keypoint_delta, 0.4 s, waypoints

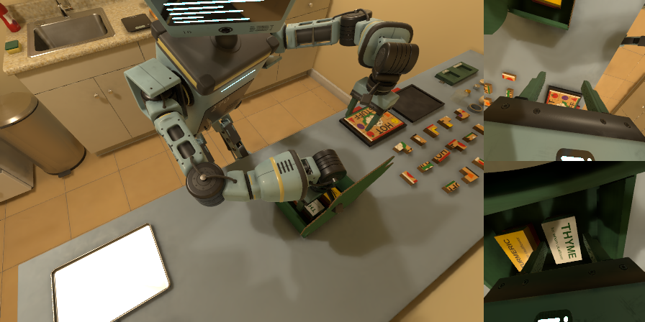R 212 680 307, 0 100 0, -83 0 -56, 70. L 371 513 516, 0 100 1, -56 -1 83, 70. Base. Camera 1584, -1 82 57, 100 2 0

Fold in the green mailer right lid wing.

R486431497503496507509502498 L500500500 B500500500
